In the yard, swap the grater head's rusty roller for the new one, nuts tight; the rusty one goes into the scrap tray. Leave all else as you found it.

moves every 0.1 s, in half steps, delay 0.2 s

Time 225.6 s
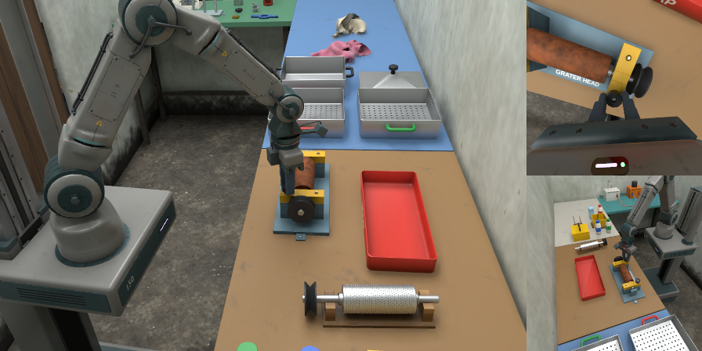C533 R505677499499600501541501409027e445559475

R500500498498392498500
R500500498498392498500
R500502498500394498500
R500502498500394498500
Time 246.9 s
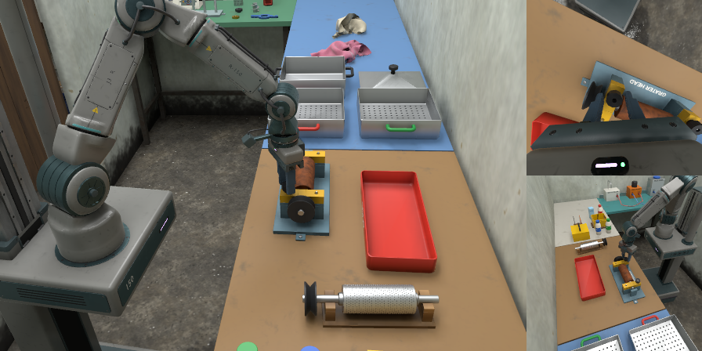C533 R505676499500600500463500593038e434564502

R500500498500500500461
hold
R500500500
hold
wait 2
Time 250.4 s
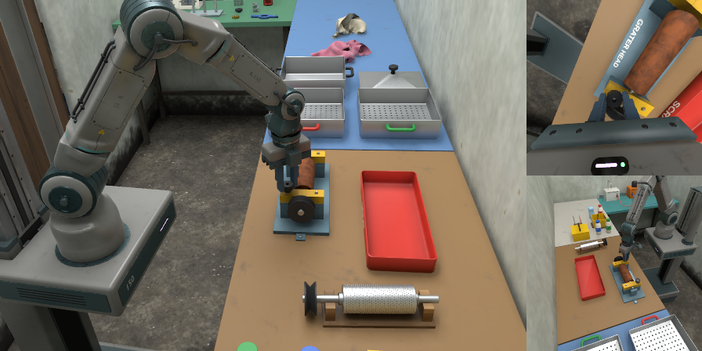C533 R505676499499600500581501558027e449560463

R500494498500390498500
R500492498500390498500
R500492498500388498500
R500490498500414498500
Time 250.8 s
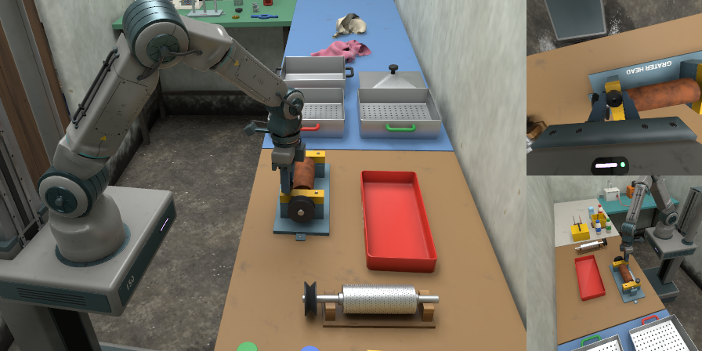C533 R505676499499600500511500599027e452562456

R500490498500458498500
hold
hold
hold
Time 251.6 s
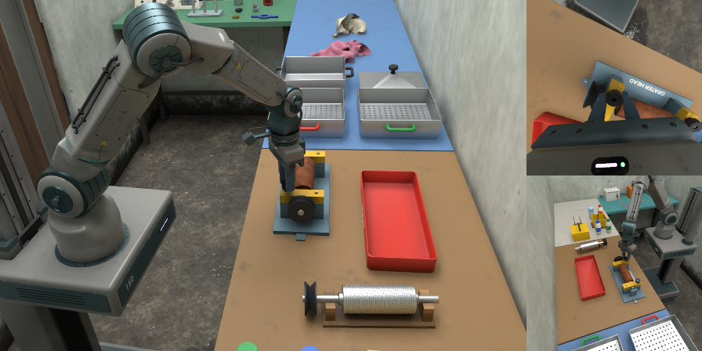C533 R505674499500600500463500593028e453564450

R556492498500584500500
R563500499502596500500
R561500500502598500500
R562498497500598500500
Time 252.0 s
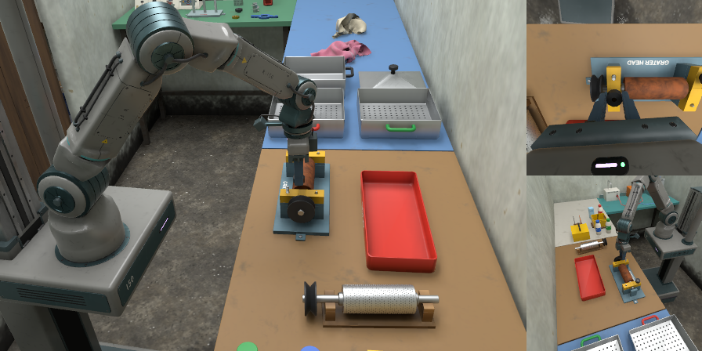C533 R514670499500600500510500599028e454564453

R563500499500598500500
R561502500500600498500
R556504498500600498500
R550510499500598500500
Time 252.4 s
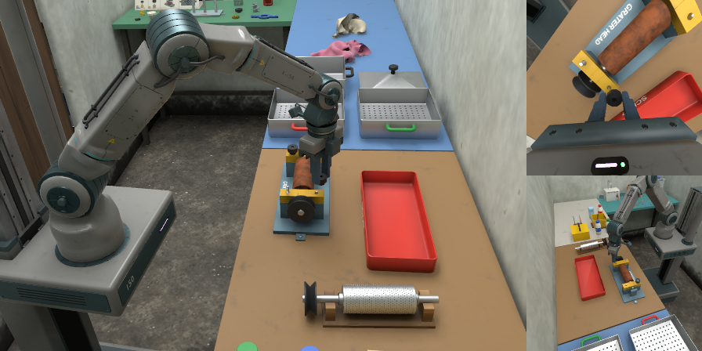C533 R527670499500600500575500566028e460569460

R544518500500598500500
R536526499500600500500e517526538
R528532500502600498500
R520540499502598498500
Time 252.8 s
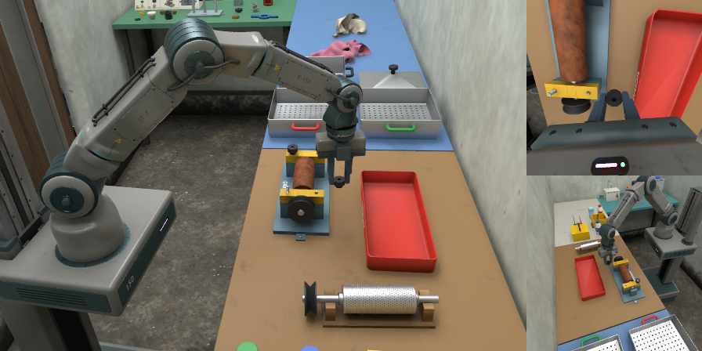C533 R538673498499600500600501497028e465575467

R512550498500598500500
R508554499500600500500
R502560502502598500500
R500560500502594498500
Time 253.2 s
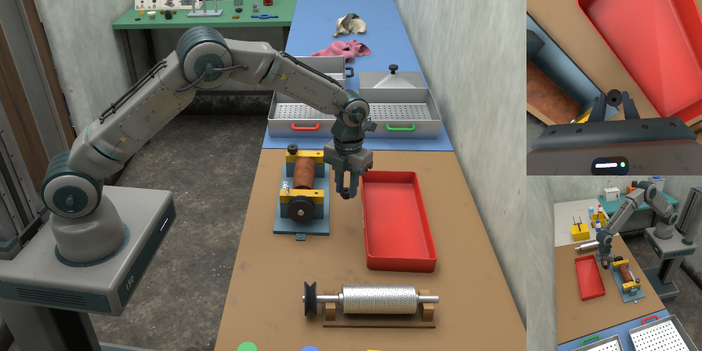C533 R542683498500600500571500430028e469580474

R500556498500586498500
R500546500500554500500
R500532500500520500500
R500516500
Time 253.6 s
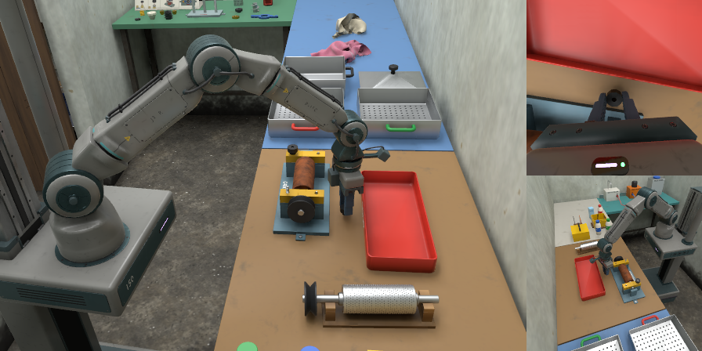C533 R542695498500600500513500401028e471586481

R498508500500500500500
hold
hold
R500508500500500500514
hold
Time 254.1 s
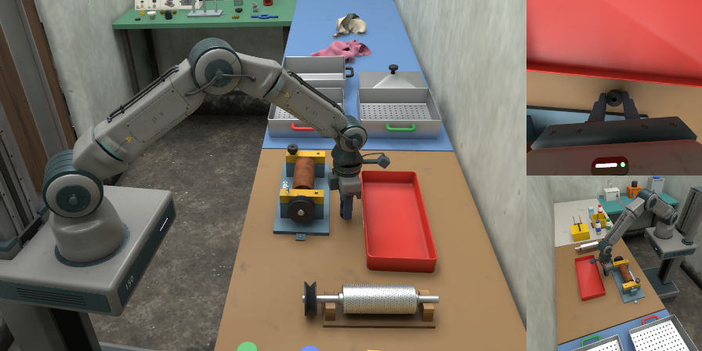C533 R542697498500600500509500400028e472588482

hold
hold
R498484498500500500500
R498462500500504500500
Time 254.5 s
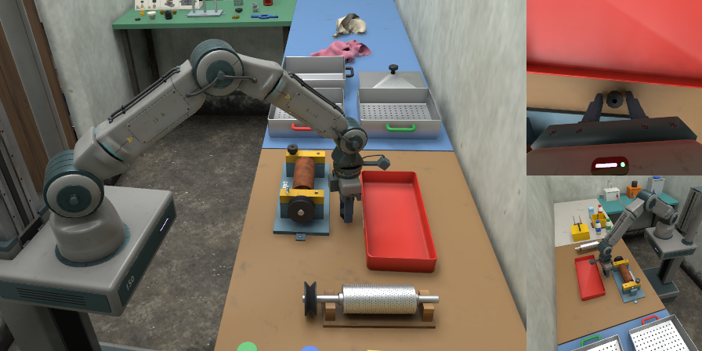C533 R542699498500600500508500400042e472589483

R500432500500526500500
R500408500500560500500
R495400507502584500500
R485406520502596500500
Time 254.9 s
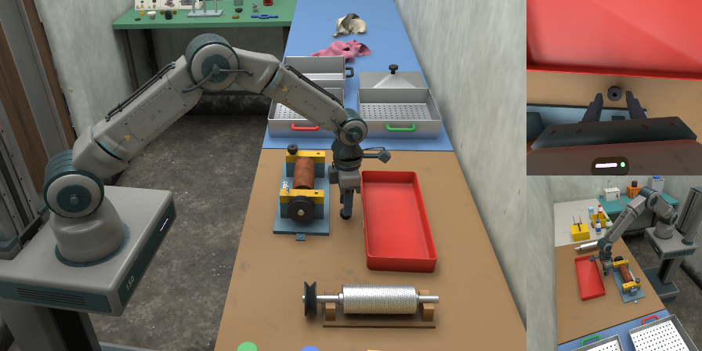C533 R542691498500600500500500400042e470585483

R471426540502602500500
R459454564500602500500
R447478580500600502500
R441494587502596500500
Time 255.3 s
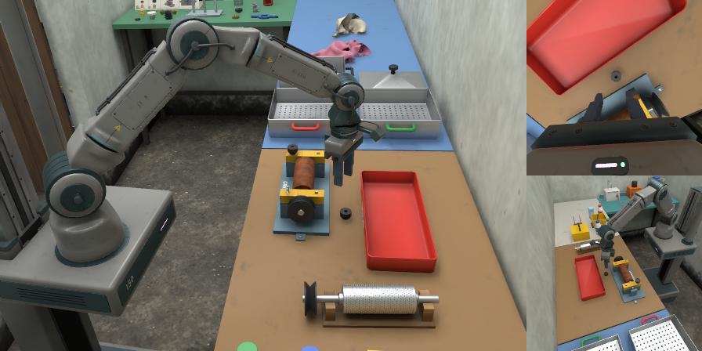C533 R539671503501600500436501423042e460576488

R440502589502592500500e447496566
R438502591502592500500
R436502592500592500500
R438502589500592500500
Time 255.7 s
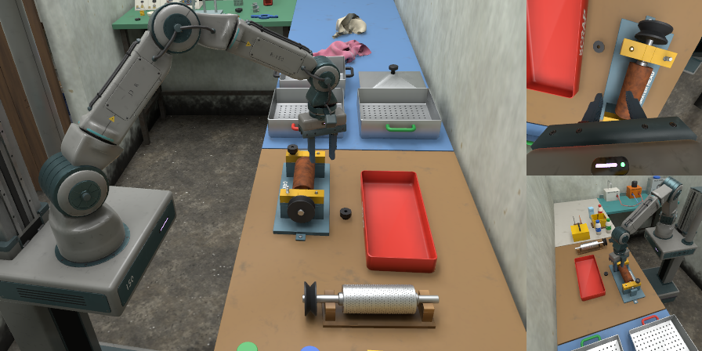C533 R527669521500600500401500485042e449573501

R445510582502584500500
R455524569502568500500
R470532545502546500500
R486534518500520502500
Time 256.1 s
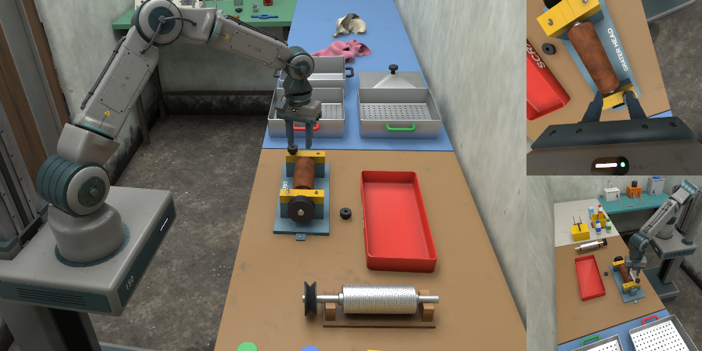C533 R513670540500600500413500550042e438575514

R496526503
R502512498500500500500
hold
hold
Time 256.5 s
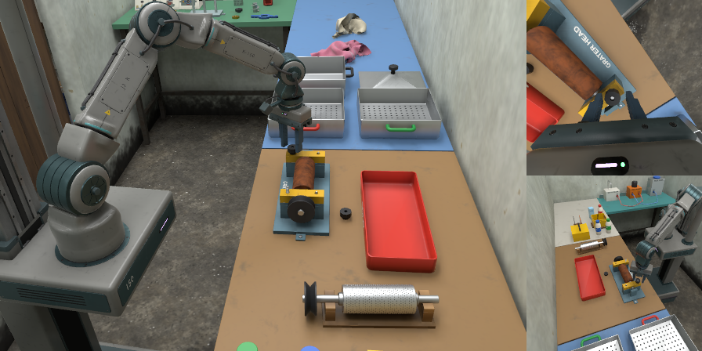C533 R509676546499600500425500567042e436578519

hold
R502504498
R501506496
hold
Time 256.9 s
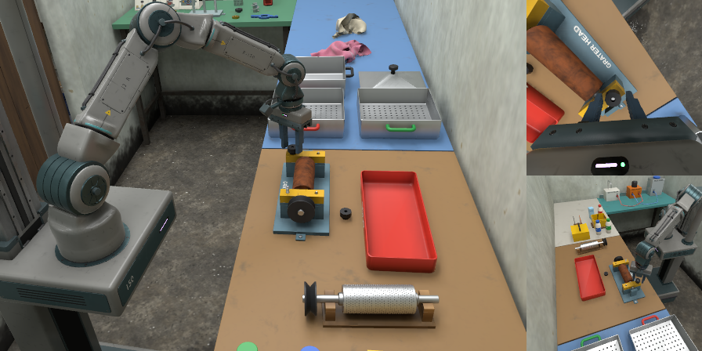C533 R510677546500600500425500567042e436578519

hold
R500500500
hold
R500500500500500500460
R500498500500500500460
R500498500500500500464
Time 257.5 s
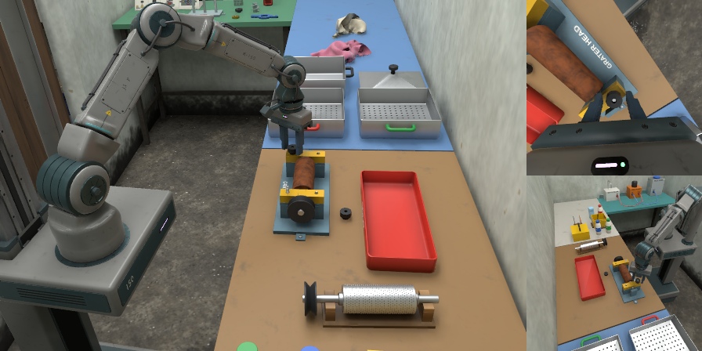C533 R510678546500600500425500567042e436579519

hold
R500500500500492500500
R500500500500456500500
R500500500500416500500
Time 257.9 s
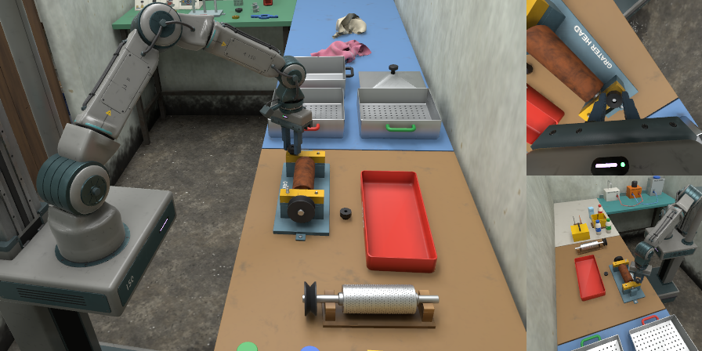C533 R510678546500600500425500567028e436579519

R500500500500398500500
R500500500500394500500
R500500500498394500500
R500500500498396498500
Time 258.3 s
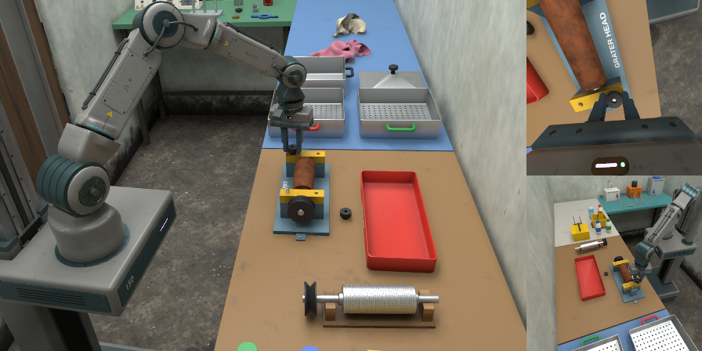C533 R510677546500600500402500521028e439577515

R498500500498396498500
R498500500498396498500
R498500500498394498500
R498500498498394498500
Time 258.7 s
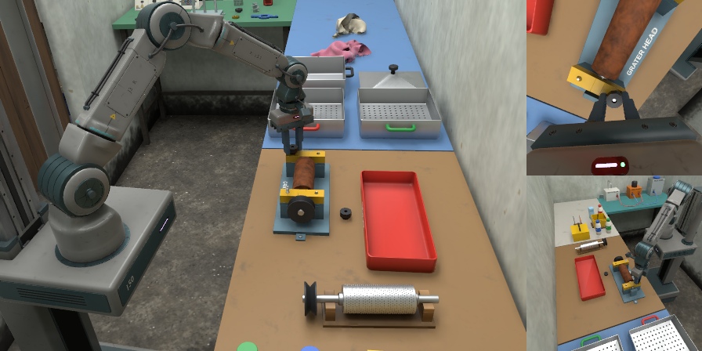C533 R510677546500600500416500445028e443575509

R498500498498396498500
R498500498498396498500
R498500498498396500500
R497500496498396500500
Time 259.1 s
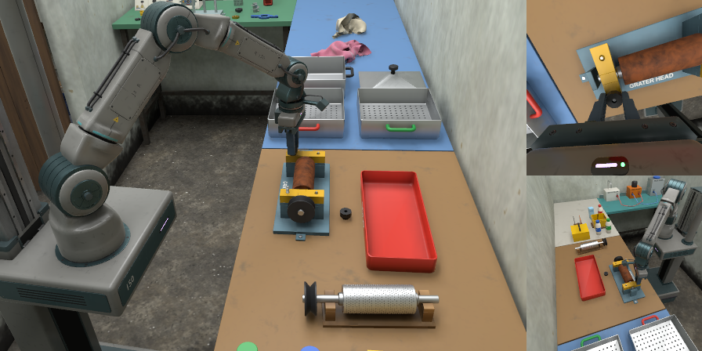C533 R510677546500600500480500402028e448574503

R497500496498394498500
R497500496498394498500e514500482
R497500496498396498500
R497502496498396498500
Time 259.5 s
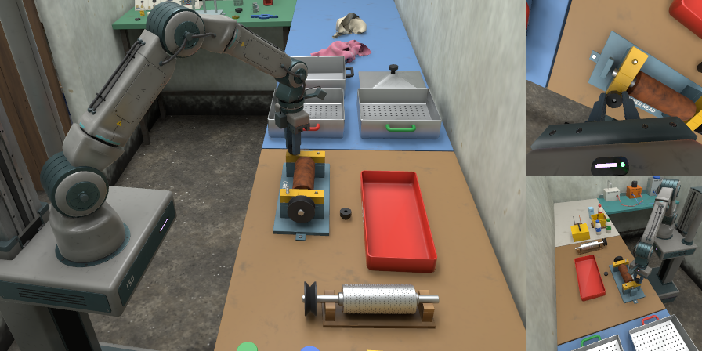C533 R510677546500600501556501417028e452573498

R497502494498396498500
R499502494498396498500
R499502494497396496500
R499502494497394496500
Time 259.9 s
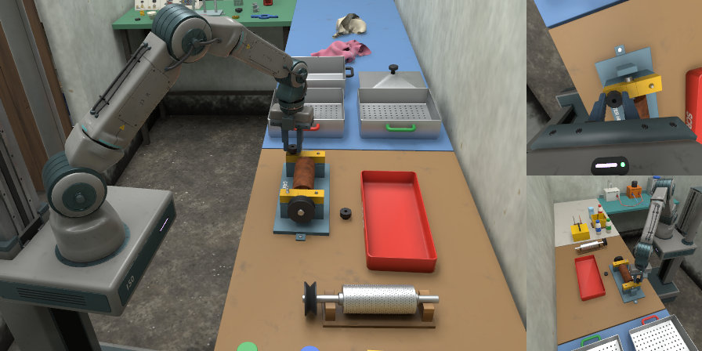C533 R510677546499600501598501481028e456574493

R499502494497394496500
R501502494497396496500
R501502494497396496500
R501502496499396496500
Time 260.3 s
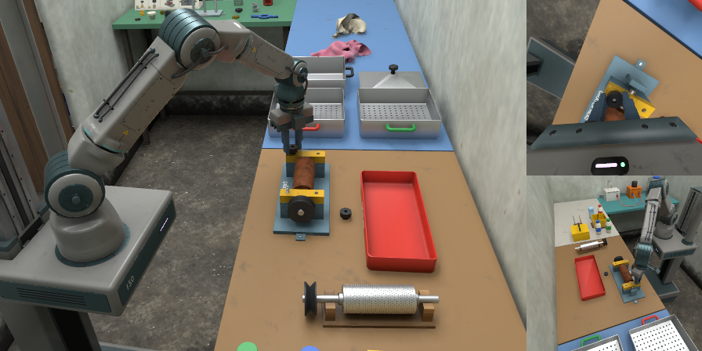C533 R510677546499600501582500557028e460576487

R501502496500396498500
R501502496500396498500
R501502496500396498500
R501502496500396498500
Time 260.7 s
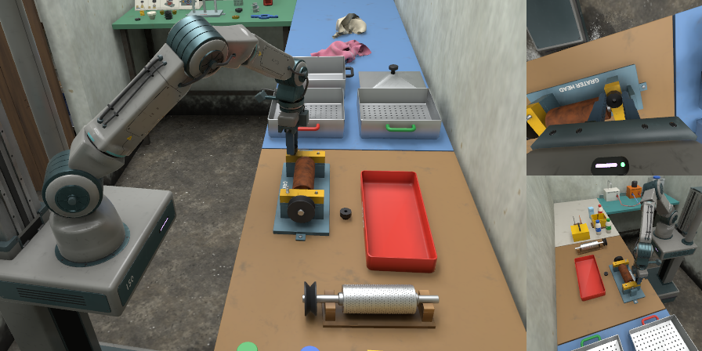C533 R510677546499600500518500598027e465579482

R501502496500394498500
R501502496500402498500
R502502498500440498500
R502504498500478498500
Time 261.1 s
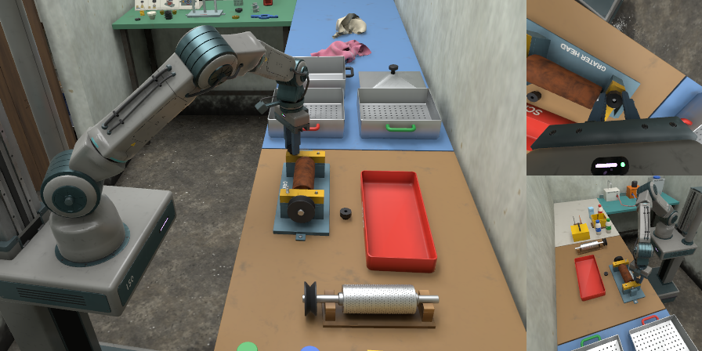C533 R510677546499600500442499582027e469582477

hold
hold
R502504498500502498511
hold
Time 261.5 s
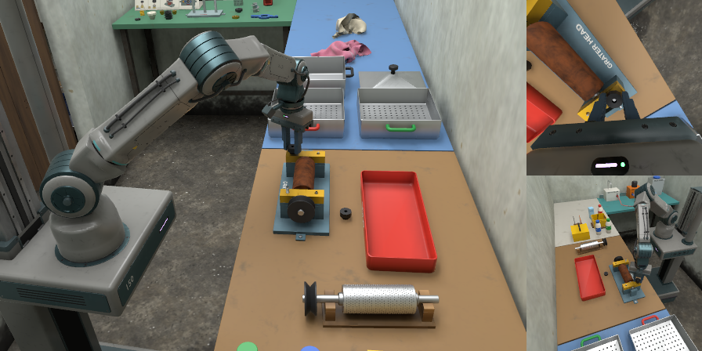C533 R510677546499600500422499563027e471584475

R500502498
hold
R500500500500508500500
R500500500500544500500
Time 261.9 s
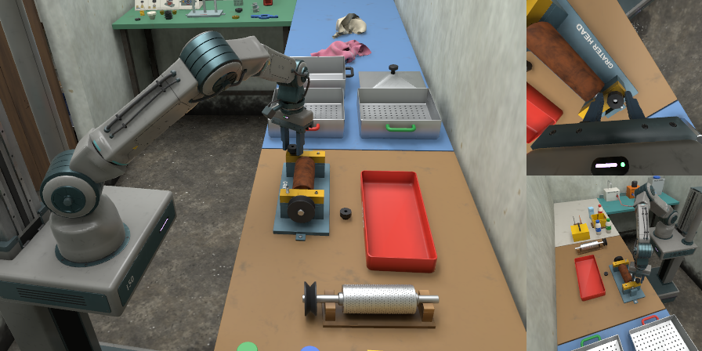C533 R510677546500600500423500563038e471584475

R500500500502582500500
R498498500502600500500
R500498500500606500500
R500498500500606500500
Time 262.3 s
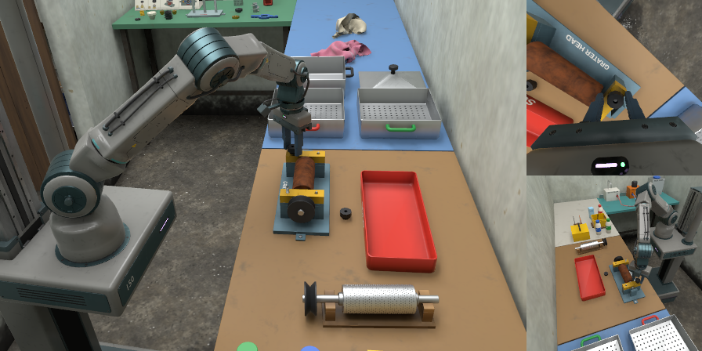C533 R510677546500600500446500584038e469582477

R500500500502604500500
R500500500502604500500
R500500500500604500500
R500498500500604500500
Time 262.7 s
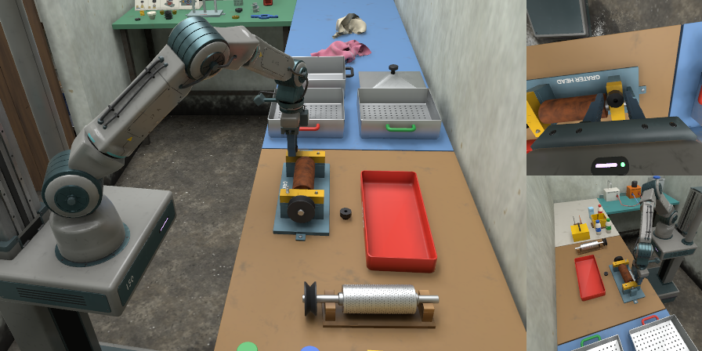C533 R510677546500600500522500597038e464578482

R500498500500606502500
R500500500502606502500
R500500500502604500500
R498498500500604500500
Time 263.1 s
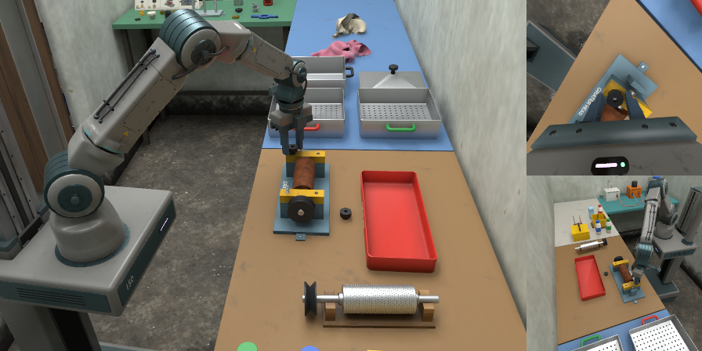C533 R510677546500600500585500552038e460576487

R500498500500604500500
R500500500500604500500
R500500498502604500500
R500498500502604500500
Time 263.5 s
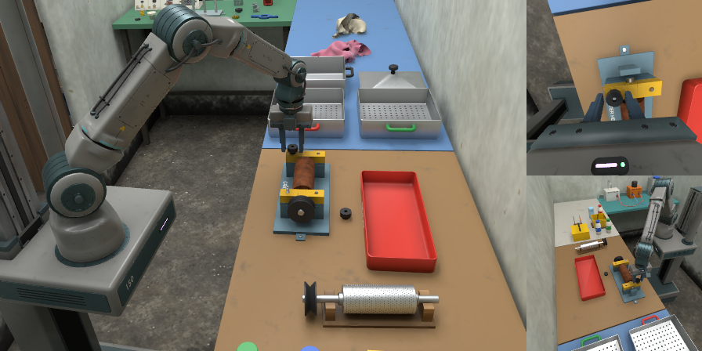C533 R510677546500600500597500476038e456574493

R500498500502604502500e478500531
R500500500500604502500
R500500500500604500500
R500500500500604500500
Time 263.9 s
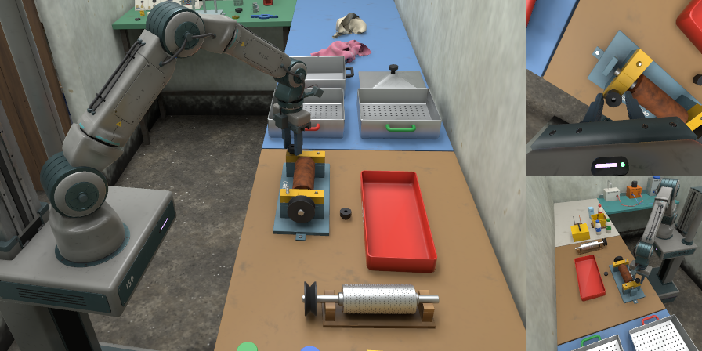C533 R510677546500600500552500414038e451573498

R500500500502604500500
R500500500502604500500
R498500498502606500500
R498498500500606500500
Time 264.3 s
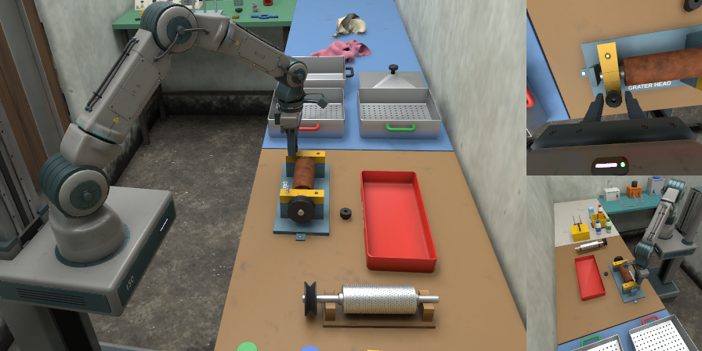C533 R510677546500600500476500403038e447574504

R500498500500604500500
R500500500502604500500
R500502498502604500500
R500500500502604500500
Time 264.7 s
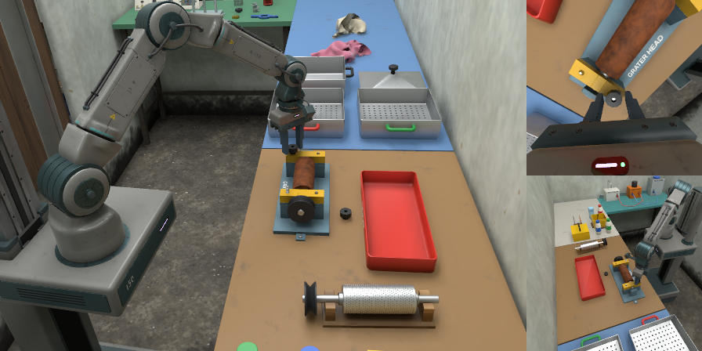C533 R510677546500600500414500450038e442575510

R500498500502604500500
R500500500500604502500
R500500500500598502500
R500500500500560500500
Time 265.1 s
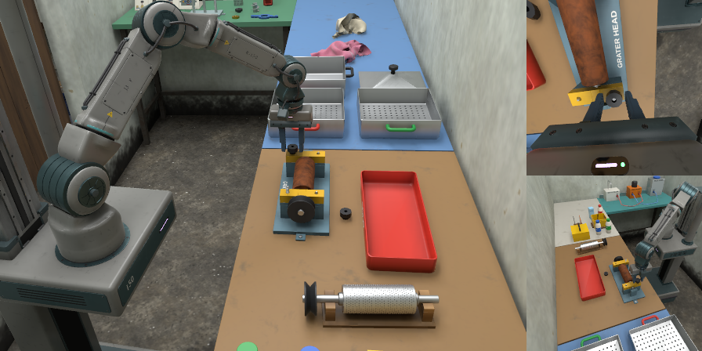C533 R510677546500600500403500526038e438576515

R498500498500522498500
hold
hold
R500500500500498500461
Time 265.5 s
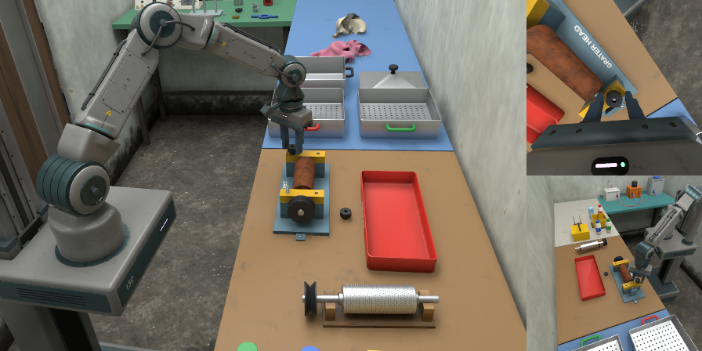C533 R510677546500600500426500567038e436578519

hold
hold
hold
R500500500500492500500
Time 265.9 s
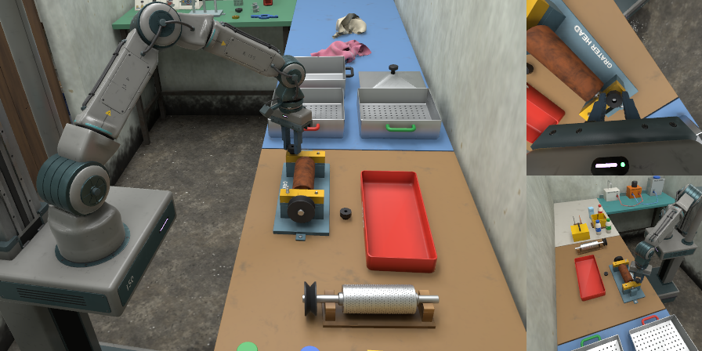C533 R510677546500600500426500567028e436578519

R500500500500456500500
R500500500500416500500
R500500500498398500500
R500500500498396500500
